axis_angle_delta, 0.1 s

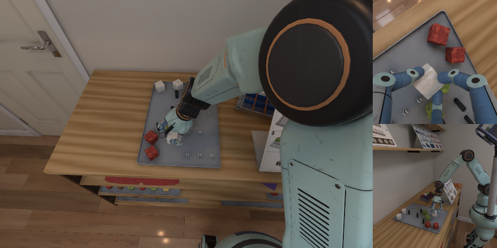R 375 339 110, -1 37 -93, 85 49 19, 31, tips 0 -28 146, 12 7 141, -22 19 146. Base. Camera 39 222 698, 55 9 -83, 16 -99 0

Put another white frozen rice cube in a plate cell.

position: 2.2 -2.6 1.4; rotation: -0.24 0.17 -0.96 7.3; gripper: 2.6; thumb: 0.0 0.6 -0.2; index: 0.8 0.5 0.3; middle: 0.2 -1.2 -0.2
base: 0.0 0.0 0.0
